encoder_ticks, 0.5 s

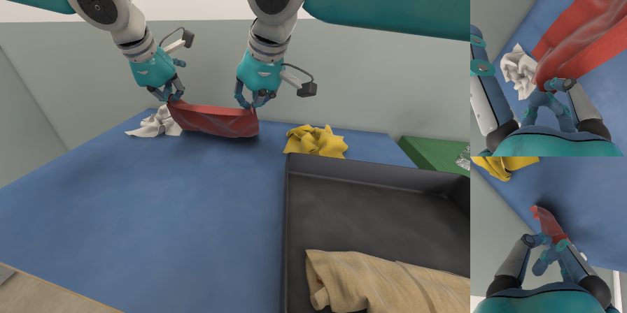R joints 73 12 -62 78 43 -79 -31, 550 55 142, 50 17 -85, -29 96 2, 0, tips 0 -2 119, -18 0 79, 0 11 124, -101 0 103. L joints 73 61 -79 107 -127 63 -18, 557 250 140, 55 -1 -84, -2 -100 0, 0, tips 0 -1 117, 98 0 106, 0 -13 126, 17 0 79. Torso joints 467. Base. Head 11 35. Camera 163 18 276, 80 16 -58, 20 -98 0
2877,2184,1343,2931,2533,1150,1695,0,0,-2,119,-18,0,79,0,11,124,-101,0,103,2875,2739,1150,3266,598,2766,1839,0,0,-1,117,98,0,106,0,-13,126,17,0,79,467,0,0,2048,2178,2451

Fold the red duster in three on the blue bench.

2908,2189,1366,3042,2525,1013,1815,0,0,0,118,-18,0,79,0,9,123,-101,0,103,2905,2822,1183,3392,640,2825,1865,0,0,-1,116,98,0,107,0,-9,125,17,0,80,467,0,0,2048,2178,2452
